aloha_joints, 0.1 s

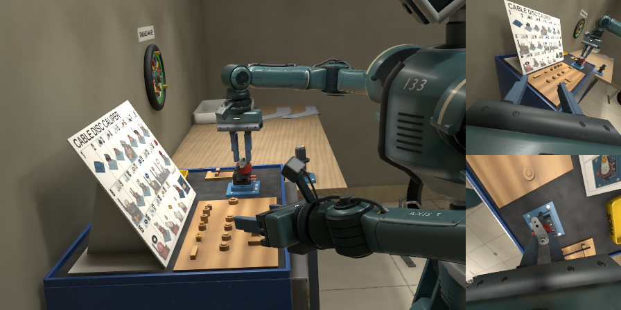R joints 76 76 -69 104 89 -98 133, 413 -410 93, 0 0 -100, 96 -28 0, 21. L joints 63 85 -83 137 -9 3 -98, 396 146 144, 55 -81 -20, -83 -56 0, 60. Torso joints 459. Base. Camera 419 953 466, 1 -97 -26, -100 1 -8
[1.091, 1.489, -1.448, 2.387, -0.162, 0.046, -1.712, 0.54, 1.323, 1.335, -1.196, 1.816, 1.546, -1.718, 2.319, 0.19, 0.459, 0.000, 0.000, 0.000]

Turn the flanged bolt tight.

[1.094, 1.489, -1.450, 2.387, -0.163, 0.045, -1.710, 0.54, 1.323, 1.335, -1.196, 1.816, 1.546, -1.718, 2.310, 0.29, 0.459, 0.000, 0.000, 0.000]
